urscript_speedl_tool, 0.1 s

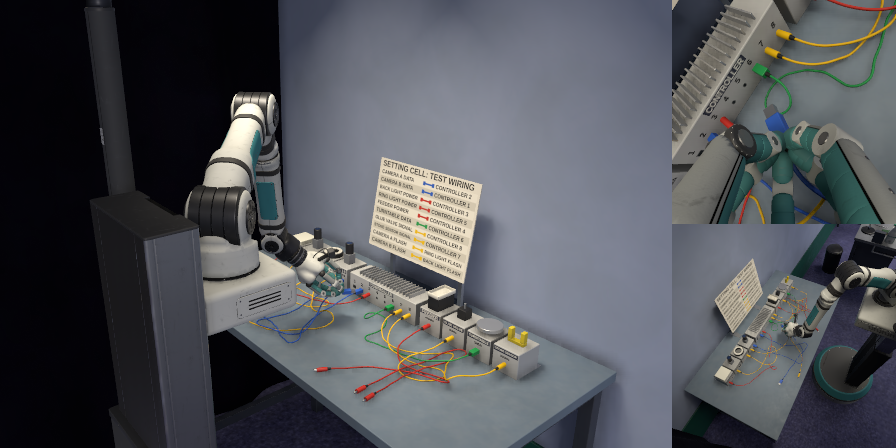R 3 811 1671, 71 69 15, -67 72 -15, 5, tips 0 -9 146, 11 -4 147, 8 8 146, -7 8 146, -11 -4 147. Base. Camera 1748, 0 34 94, 100 0 0

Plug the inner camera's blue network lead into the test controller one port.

speedl(in_tool([-0.225, -0.001, 0.061, 0.07, -0.49, -0.44]), a=5)
rq_move(255)
set_thumb([0.000, 0.000, 0.000])
set_index([0.000, 0.000, 0.000])
set_middle([0.000, 0.000, 0.000])
set_ring([0.000, 0.000, 0.000])
set_little([0.000, 0.000, 0.000])
set_base([0.000, 0.000, 0.00])
